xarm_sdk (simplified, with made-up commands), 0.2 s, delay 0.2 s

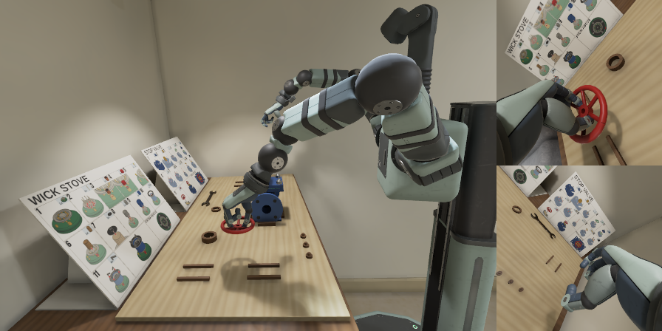R 559 -284 300, 0 0 -100, 98 22 0, 22, tips 14 15 90, 13 64 91, 5 37 62, -8 34 56. L 512 337 112, -1 1 -100, -95 -31 1, 9, tips 12 -24 104, 13 -54 105, 5 -38 53, -8 -35 48. Base. Camera 284 876 417, 32 -92 -24, -95 -31 -6
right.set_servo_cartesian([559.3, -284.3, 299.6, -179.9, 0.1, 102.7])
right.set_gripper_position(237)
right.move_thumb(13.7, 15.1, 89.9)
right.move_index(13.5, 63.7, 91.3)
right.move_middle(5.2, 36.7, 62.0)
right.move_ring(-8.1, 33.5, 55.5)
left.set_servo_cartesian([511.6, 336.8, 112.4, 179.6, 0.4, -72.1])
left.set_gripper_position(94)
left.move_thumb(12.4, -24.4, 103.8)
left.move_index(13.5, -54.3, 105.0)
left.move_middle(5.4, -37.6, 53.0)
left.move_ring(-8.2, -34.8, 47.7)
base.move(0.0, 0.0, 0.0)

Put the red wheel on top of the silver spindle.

right.set_servo_cartesian([559.0, -284.2, 299.9, -179.9, 0.1, 102.7])
right.set_gripper_position(235)
right.move_thumb(14.0, 15.4, 89.9)
right.move_index(13.5, 63.6, 91.4)
right.move_middle(5.2, 36.6, 61.8)
right.move_ring(-8.1, 33.5, 55.6)
left.set_servo_cartesian([517.8, 283.1, 163.2, 179.5, 0.4, -87.2])
left.set_gripper_position(0)
left.move_thumb(14.8, -40.0, 99.1)
left.move_index(15.5, -38.8, 99.8)
left.move_ring(-8.2, -35.8, 46.7)
